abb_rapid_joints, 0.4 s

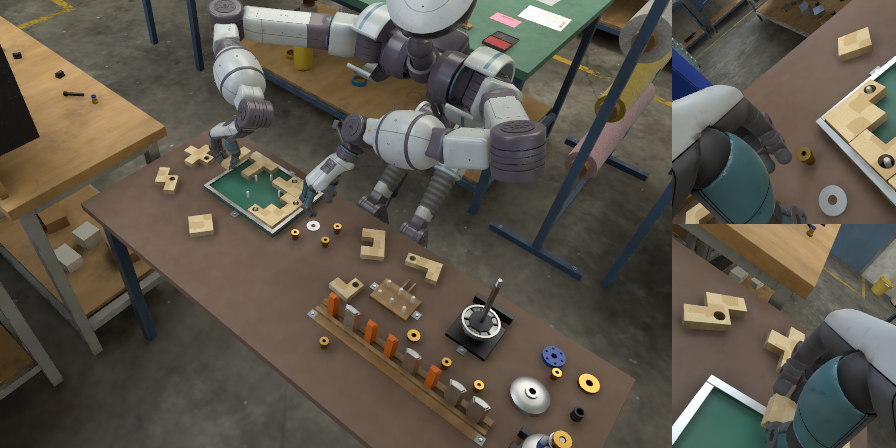R joints 125 61 -99 123 -113 115 -33, 613 -357 84, 1 0 -100, 4 -100 0, 28, tips 22 31 153, 30 80 154, 6 81 154. L joints 147 34 -117 135 55 -69 101, 581 4 116, 0 0 -100, -99 17 0, 49, tips 21 -23 153, 30 -92 155, 5 -92 155. Torso joints 350. Base. Camera 1453 704 1243, -55 -40 -73, -64 77 6
T_ROB_R: MoveAbsJ [125.2,61.3,-99.3,123.3,-112.9,114.6,-33.1], vmax, fine, tool0;
T_ROB_R: g_MoveTo 28.3;
T_ROB_R: Set_thumb [21.7,31.4,152.8];
T_ROB_R: Set_index [30.2,79.7,154.2];
T_ROB_R: Set_middle [5.6,80.5,154.2];
T_ROB_L: MoveAbsJ [146.9,34.1,-117.3,135.1,55.4,-69.0,100.8], vmax, fine, tool0;
T_ROB_L: g_MoveTo 48.5;
T_ROB_L: Set_thumb [21.2,-23.2,153.2];
T_ROB_L: Set_index [29.7,-92.1,155.1];
T_ROB_L: Set_middle [5.3,-92.3,154.5];
Set_torso [350.5];
Set_base [0.0,0.0,0.0];

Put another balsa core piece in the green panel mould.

T_ROB_R: MoveAbsJ [126.4,60.8,-102.7,123.1,-111.2,113.3,-29.5], vmax, fine, tool0;
T_ROB_R: g_MoveTo 13.7;
T_ROB_R: Set_thumb [23.6,51.4,147.3];
T_ROB_R: Set_index [29.7,67.3,150.6];
T_ROB_R: Set_middle [5.8,72.7,151.3];
T_ROB_L: MoveAbsJ [146.9,34.1,-117.3,135.1,55.5,-69.0,100.7], vmax, fine, tool0;
T_ROB_L: g_MoveTo 48.7;
T_ROB_L: Set_thumb [21.1,-23.4,153.2];
T_ROB_L: Set_index [29.6,-91.9,155.0];
T_ROB_L: Set_middle [5.4,-92.4,154.5];
Set_torso [349.6];
Set_base [-0.1,0.0,0.0];
